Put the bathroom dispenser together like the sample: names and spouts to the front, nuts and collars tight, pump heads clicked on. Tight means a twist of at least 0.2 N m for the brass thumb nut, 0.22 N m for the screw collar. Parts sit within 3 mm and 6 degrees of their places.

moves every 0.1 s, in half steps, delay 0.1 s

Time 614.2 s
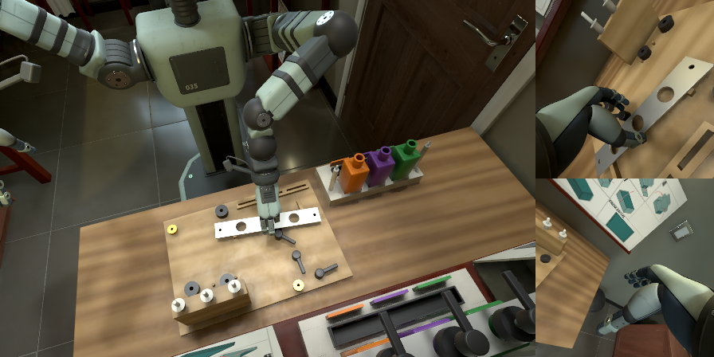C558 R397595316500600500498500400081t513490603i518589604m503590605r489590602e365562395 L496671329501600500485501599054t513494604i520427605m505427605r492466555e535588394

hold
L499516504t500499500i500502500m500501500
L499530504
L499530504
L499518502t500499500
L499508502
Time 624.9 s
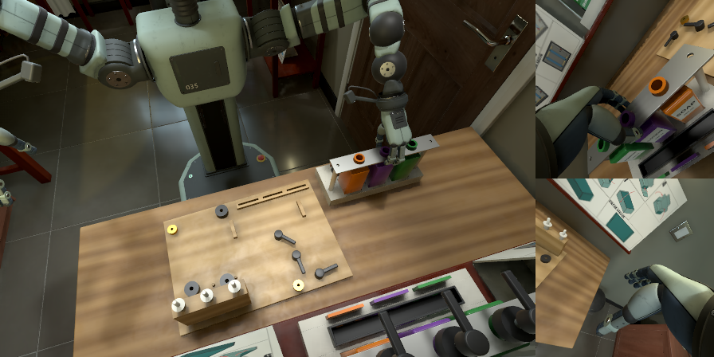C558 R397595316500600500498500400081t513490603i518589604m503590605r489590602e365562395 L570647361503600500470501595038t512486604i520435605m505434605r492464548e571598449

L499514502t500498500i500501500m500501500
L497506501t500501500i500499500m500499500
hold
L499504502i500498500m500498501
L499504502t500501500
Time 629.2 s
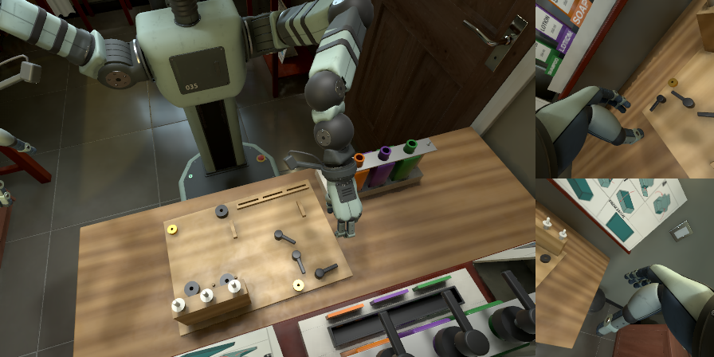C558 R397595316500600500498500400081t513490603i518589604m503590605r489590602e365562395 L533645313502600501470500595041t512487605i520434605m505434605r492466555e542585401

L447566435
L449568436
L453562443
L460554452
L471542467497500501500
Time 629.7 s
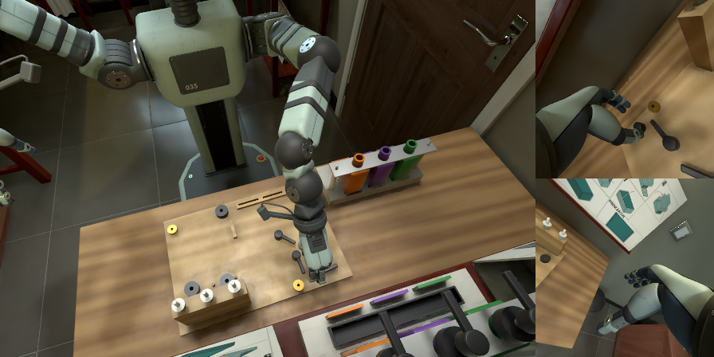C558 R397595316500600500498500400081t513490603i518589604m503590605r489590602e365562395 L519663296501600501470500595041t512487605i520434605m505434605r492466555e525598385

L483532479
L492520490
L498510499
L501504503
hold
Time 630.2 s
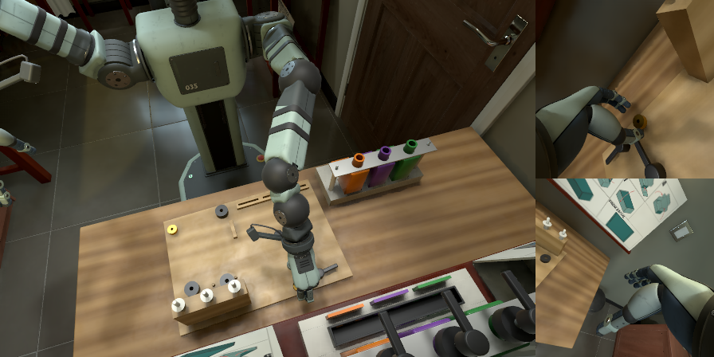C558 R397595316500600500498500400081t513490603i518589604m503590605r489590602e365562395 L514671290501600500470500595041t512487605i520434605m505434605r492466555e517606380

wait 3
L502498504
L504498505
L504498505
hold
hold
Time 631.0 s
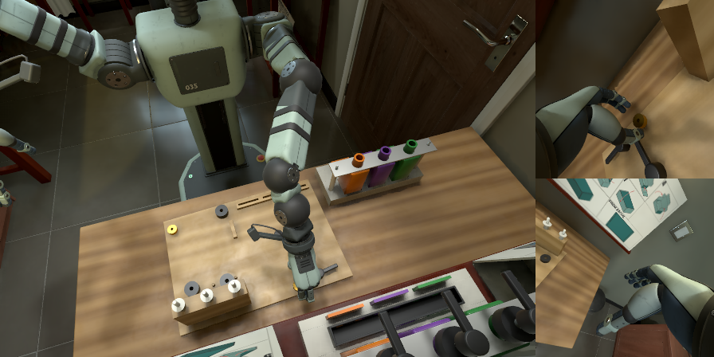C558 R397595316500600500498500400081t513490603i518589604m503590605r489590602e365562395 L515671290501600500470501595041t512487605i520434605m505434605r492466555e518605380

L502510504t500498500i500502500m500502500
L505520503502498501500t500497500i500501500m500501500
L505526503t501493499i500503500m500503500r500500499
L502522504t500497500i500503500r500500501
L499516504t500495500i500505500m500506500r500500501
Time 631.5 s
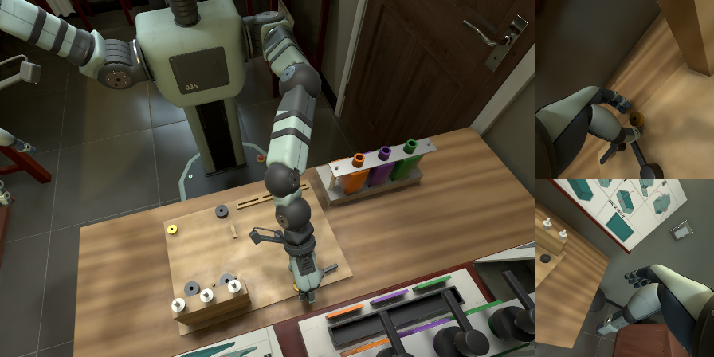C558 R397595316500600500498500400081t513490603i518589604m503590605r489590602e365562395 L515676290500600501469499595033t513483604i520437605m505437605r492466555e517608380

L502508504i500505500
L501504503t500496500i500505500m500505500
Lt500496500i500505500m500505500r500500499
Lt500498500i500501500m500501500
Lt500494498i500503499m500503499r500500498
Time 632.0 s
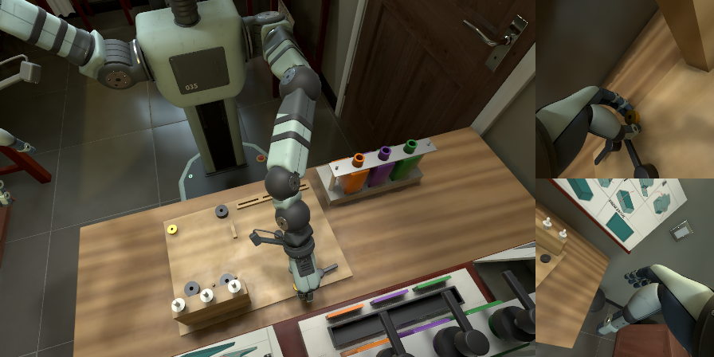C558 R397595316500600500498500400081t513490603i518589604m503590605r489590602e365562395 L515677290500600501469500595022t513479605i520443605m505444605r492466556e517609379

Lt501489497i500505498m500504498r500500497
Lt501489497i500506498m500505498
Lt501491498i499506499r500500498
Lt500493498i499505499m500502499r500500498
Lt500495499i499504499m500501500r500500498
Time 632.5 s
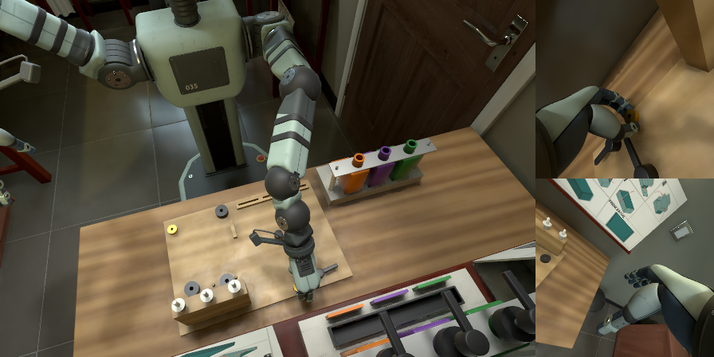C558 R397595316500600500498500400081t513490603i518589604m503590605r489590602e365562395 L515677290500600501469500595018t513475604i520444605m505445604r492466552e517609379

Lr500500498
L502494504r500500498
L506480509500498500500t501494499m500502500r500500498
L512464515500496500500
L527448527498490499500
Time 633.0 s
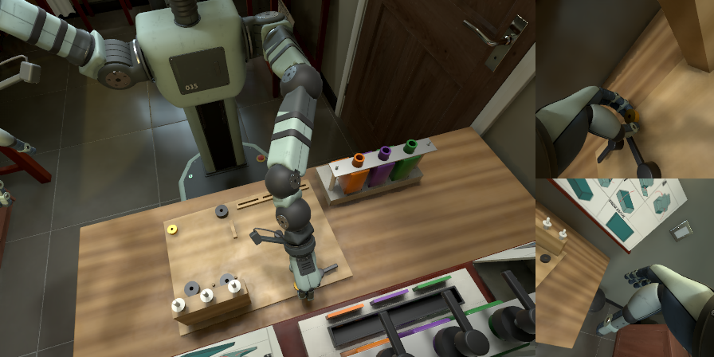C558 R397595316500600500498500400081t513490603i518589604m503590605r489590602e365562395 L516674291500600501468500595019t513476604i520444605m505445605r492466549e519606380

L544440543500484500500i499505499m500503499r500499499
L558436554500478500500
L565438561500474500500e554456538
L568438564500474500500
L569440566500474500500t501492498i500505499r500499499
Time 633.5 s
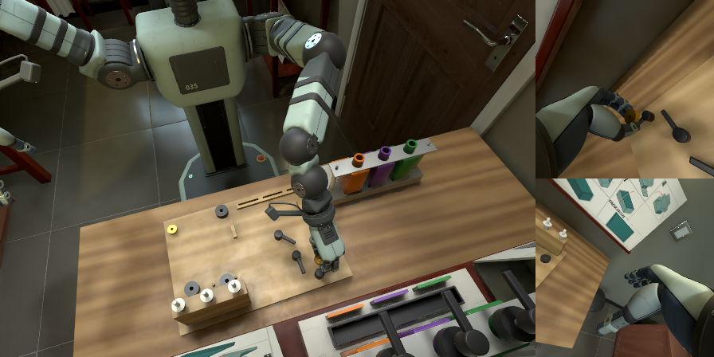C558 R397595316500600500498500400081t513490603i518589604m503590605r489590602e364561395 L531658304501600500450500587019t513476604i519444605m506446605r492465548e533593390

L567440565500474500500t501491498i500506499
L567440565500472500500t501492498i500505499
L567438565502472501500t501493498
L567440565503474499500e513454546
L572446566501474498500e507452548
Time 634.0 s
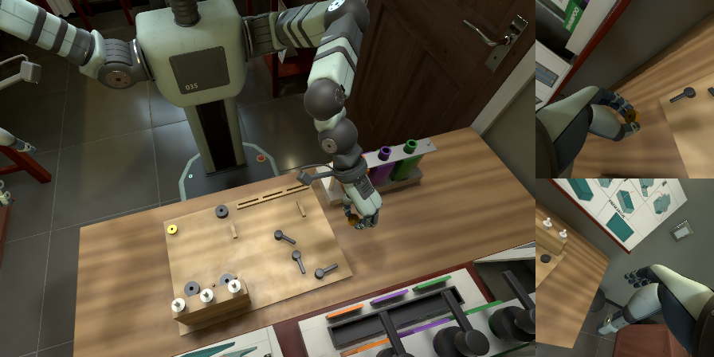C558 R397595316500600500498500400081t513490603i518589604m503590605r489590602e364562395 L548643321500600500431500573018t513476604i520444605m506446605r492464547e541582403

L574450570500472500500e506454549
L575464572500470500500e509464549
L578478575500468500500e509472544
L580492576500468500500e512478541
L580498576500468500500e517486540
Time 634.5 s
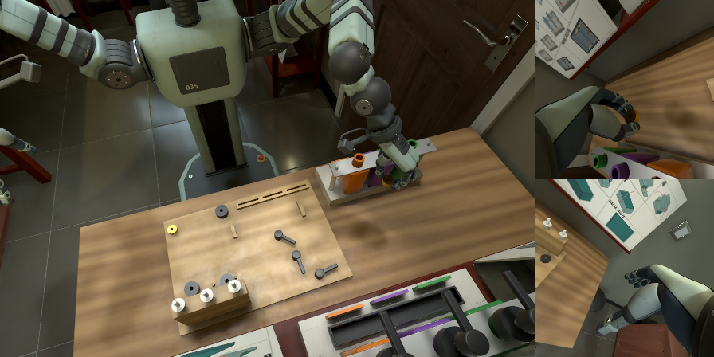C558 R397595316500600500498500400081t513490603i518589604m503590605r489590602e365562395 L568635339500600500414500551018t513476604i520444605m506446605r492464547e545573417

L580502576501468498500e518492535
L580504576501468498500e517496533
L581504577500468500500e519500534
L578502575500470500500e516500530
L571504570501472498500e509498523
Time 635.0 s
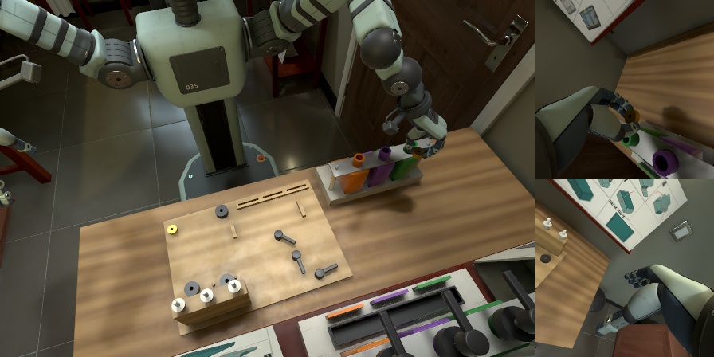C558 R397595316500600500498500400081t513490603i518589604m503590605r489590602e365562395 L587636357500600500404500528018t513476604i520444605m506446605r492464547e549571425

L561506561501476498500
L547508545500482500500
L532508531500486500500
L517506518
L505504508
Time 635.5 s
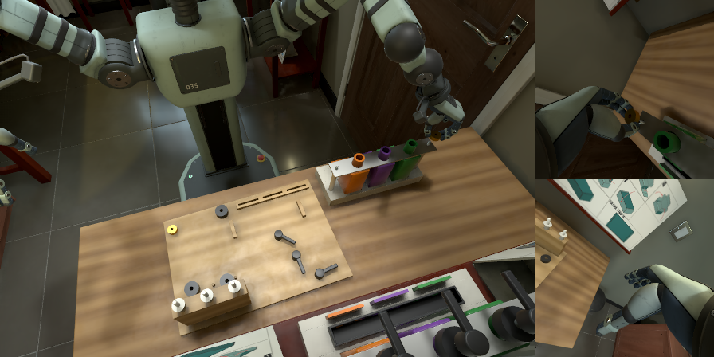C558 R397595316500600500498500400081t513490603i518589604m503590605r489590602e365562395 L601638369500600500401500510018t513476604i520444605m506446605r492464547e552572430

hold
hold
L499498502
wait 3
L496498502
hold
L497498501
